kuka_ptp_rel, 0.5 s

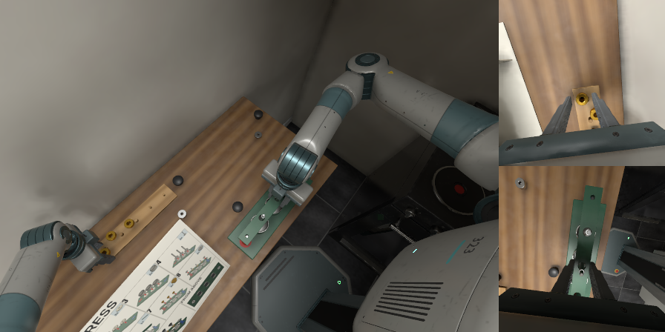R joints 69 24 -92 127 -113 93 7, 407 -47 126, 0 0 -100, -99 -11 0, 36. L joints 85 45 -123 70 -80 55 -62, 666 442 36, 0 0 -100, 100 8 0, 50. Torso joints 894. Base. Camera 333 211 876, 26 -33 -91, -70 -72 6

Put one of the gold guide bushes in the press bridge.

R: PTP_REL {A1 -1.06, A2 -0.09, A3 -0.81, A4 -1.03, A5 -1.54, A6 -0.76, A7 -0.62}
R: GRIP(25.8)
